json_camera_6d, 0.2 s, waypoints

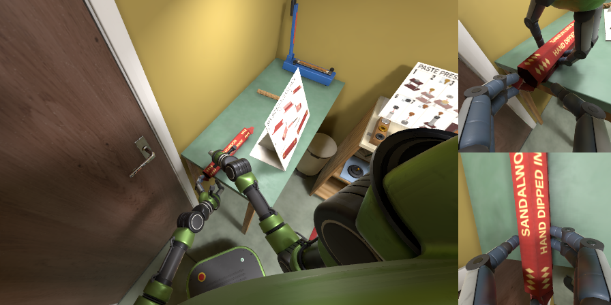R -49 44 927, -13 13 98, 74 67 1, 45, tips 0 -31 145, 12 31 146, -12 30 147. L -91 129 884, -9 -59 80, 95 18 24, 50, tips 0 34 145, 12 -33 147, -12 -32 147. Base. Head -20 57. Camera 1660, 0 -54 -84
{"right": {"position": [-0.049, 0.044, 0.927], "rotation": [0.660, -0.729, 0.183, 0.740, 0.673, 0.013], "gripper": 0.045, "thumb": [0.000, -0.031, 0.145], "index": [0.012, 0.031, 0.146], "middle": [-0.012, 0.030, 0.147]}, "left": {"position": [-0.091, 0.129, 0.884], "rotation": [0.285, -0.788, -0.546, 0.954, 0.177, 0.241], "gripper": 0.050, "thumb": [0.000, 0.034, 0.145], "index": [0.012, -0.033, 0.147], "middle": [-0.012, -0.032, 0.147]}, "base": [0.000, 0.000, 0.000], "head": [-0.351, 0.999]}

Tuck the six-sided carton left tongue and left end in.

{"right": {"position": [-0.049, 0.044, 0.927], "rotation": [0.660, -0.729, 0.183, 0.740, 0.673, 0.013], "gripper": 0.030, "thumb": [0.000, -0.023, 0.143], "index": [0.012, 0.024, 0.145], "middle": [-0.012, 0.024, 0.146]}, "left": {"position": [-0.086, 0.122, 0.884], "rotation": [0.290, -0.791, -0.539, 0.952, 0.183, 0.244], "gripper": 0.050, "thumb": [0.000, 0.034, 0.145], "index": [0.012, -0.033, 0.147], "middle": [-0.012, -0.032, 0.148]}, "base": [0.000, 0.000, 0.000], "head": [-0.352, 0.999]}
